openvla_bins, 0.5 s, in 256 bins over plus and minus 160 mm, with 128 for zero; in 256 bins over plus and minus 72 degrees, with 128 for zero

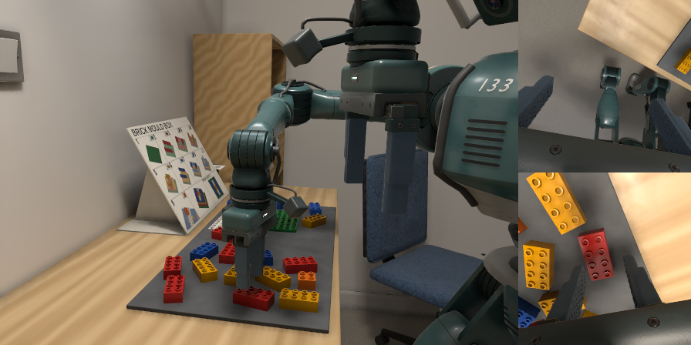R -15 169 690, -1 98 21, -40 18 -90, 43. L 115 13 428, -2 98 20, -8 -20 98, 110. Base. Camera 368, 2 -98 -20

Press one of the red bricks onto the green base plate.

131 133 134 128 128 128 99 128 128 128 128 128 128 255 128 128 128
